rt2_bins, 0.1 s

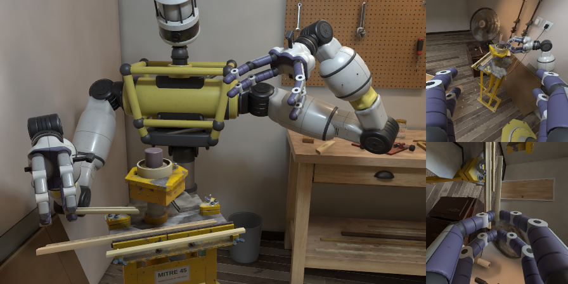R 943 -146 65, 81 46 -37, 32 18 93, 4, tips 29 -14 234, 29 16 234, -29 9 233, -29 -9 233. L 545 330 283, 63 -56 -53, -57 -80 17, 202, tips 29 117 235, 29 -117 234, -29 -117 234, -29 117 234. Camera 1722 278 476, -96 -8 -28, -8 100 1

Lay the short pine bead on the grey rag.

0 124 126 129 129 128 126 255 128 128 128 128 128 128 128 128 128 128 128 128 128 128 128 128 128 128 0 128 128 128 128 128 128 128 128 128 128 128 128
